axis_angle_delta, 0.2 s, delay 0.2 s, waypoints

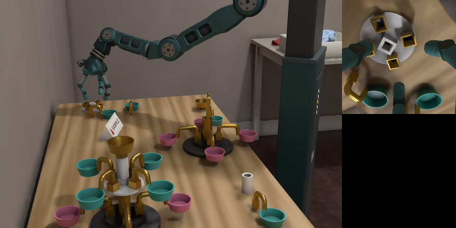R 678 109 58, 0 -1 -100, -67 -74 1, 75, tips 0 -46 153, 40 23 153, -39 23 153. Base. Camera -359 1557 598, 41 -85 -34, -90 -43 -2

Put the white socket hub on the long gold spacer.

position: 0.0 0.0 -2.8; rotation: 0.04 -0.64 0.77 0.4; gripper: 7.6; thumb: 0.0 0.0 0.0; index: 0.0 0.0 0.0; middle: 0.0 0.0 0.0
base: 0.0 0.0 0.0
